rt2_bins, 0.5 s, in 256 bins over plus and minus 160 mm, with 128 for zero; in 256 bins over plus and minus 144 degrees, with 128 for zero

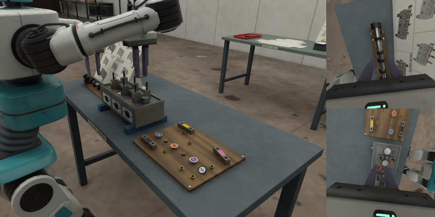R 447 -125 201, 0 -1 -100, -99 15 0, 26. L 494 345 85, 0 0 -100, 99 -15 0, 45. Base. Camera -178 -865 504, 65 63 -43, 70 -71 1

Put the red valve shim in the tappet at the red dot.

0 126 216 115 128 128 128 255 128 128 128 128 128 128 164 128 128 128
